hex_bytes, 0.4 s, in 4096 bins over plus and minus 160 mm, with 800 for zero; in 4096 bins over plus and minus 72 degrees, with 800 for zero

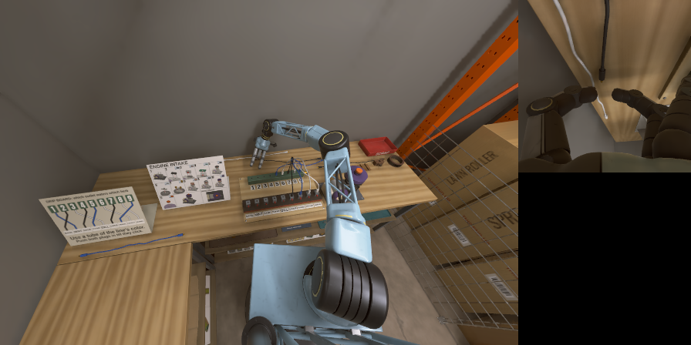R -23 942 873, -36 93 -4, -6 -6 -100, 22, tips 0 -24 158, 30 125 157, 0 22 160, -30 124 157. Base. Head 3 53. Camera 1002, 0 80 60, 100 0 0

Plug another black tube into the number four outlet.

8E77C2A268097FE822DA9800800800800800800800800800800800800800800800800800
